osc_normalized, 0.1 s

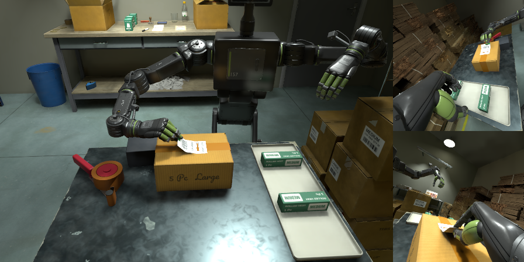R 501 -251 156, -11 78 -62, 29 62 73, 0, tips 13 38 124, 17 50 125, 6 44 70, -10 41 62, -21 39 57. L 397 249 298, 0 -21 -98, -76 64 -14, 44, tips 15 -17 124, 21 -76 125, 4 -76 125, -13 -77 121, -28 -79 109. Base. Camera 1297 -122 680, -85 -7 -53, -8 100 0

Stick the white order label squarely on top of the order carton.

[0.000, 0.000, 0.000, 0.000, 0.000, 0.000, 1.00, 0.000, 0.000, 0.000, 0.000, 0.000, 0.000, 0.000, 0.000, 0.000, 0.000, 0.000, 0.000, 0.000, 0.000, 0.000, 0.000, 0.000, 0.000, 0.000, 0.000, 0.000, 0.07, 0.000, 0.000, 0.000, 0.000, 0.000, 0.000, 0.000, 0.000, 0.000, 0.000, 0.000, 0.000, 0.000, 0.000, 0.000, 0.000, 0.000, 0.000]
